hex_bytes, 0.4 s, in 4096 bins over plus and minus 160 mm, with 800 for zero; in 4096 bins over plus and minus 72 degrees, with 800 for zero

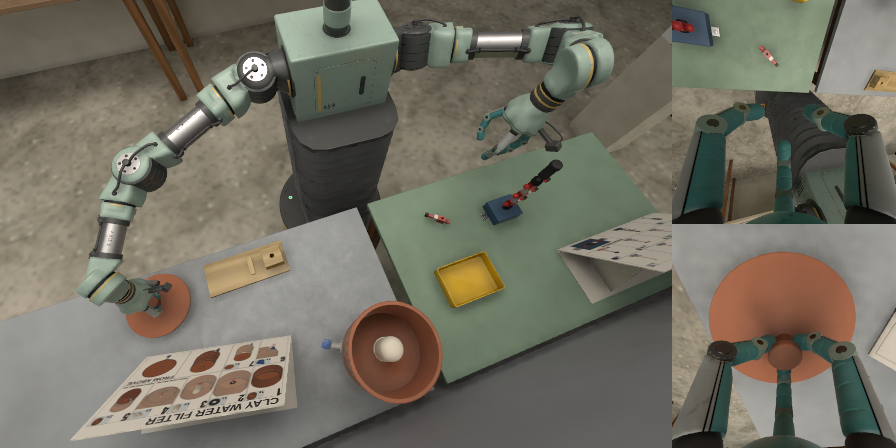R -518 962 141, -1 100 -2, -27 -3 -96, 22, tips 0 -18 145, 17 10 145, -17 10 145. L 402 633 478, -25 97 -4, -51 -16 -85, 52, tips 0 34 147, 29 -17 147, -29 -17 146. Base. Camera 1008, 2 92 39, 100 -3 0

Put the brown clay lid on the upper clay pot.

81D8065638058007F1F2780080080080080080080F80B7F7800800800800800800A29800800800800800800800800800800800800
